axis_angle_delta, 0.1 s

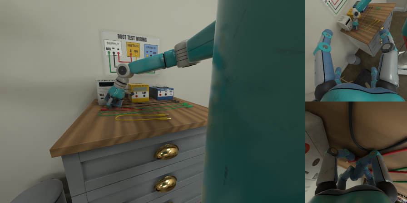R 602 -408 0, 41 19 -89, -44 90 -1, 8, tips 0 -13 109, 7 0 74, 0 9 108, -5 0 74. L 385 127 428, 26 -79 -55, -87 -45 23, 126, tips 0 73 123, 73 0 123, 0 -73 123, -73 0 123. Base. Head -58 13. Camera 127 -79 159, 52 -83 -23, -85 -53 0

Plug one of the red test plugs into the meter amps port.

right position: 0.0 0.1 0.0; rotation: 0.52 -0.85 -0.07 0.1; gripper: 0.8; thumb: 0.0 0.3 0.2; index: 9.0 0.0 3.4; middle: 0.0 0.4 0.3; ring: -9.1 0.0 3.4
left position: 0.0 0.0 0.0
head: 0.1 0.0
